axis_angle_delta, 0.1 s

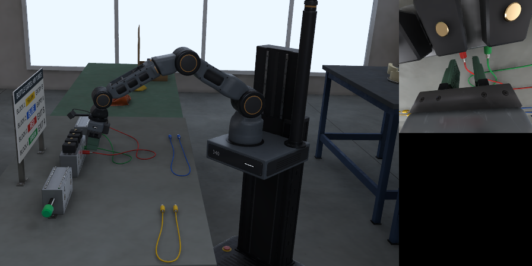R 593 -308 74, 15 -13 -98, -67 -74 0, 29. Base. Camera 1537 1131 699, -69 -65 -32, -70 72 4

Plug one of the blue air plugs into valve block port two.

position: -4.6 0.6 2.2; rotation: 0.00 0.01 -1.00 8.5
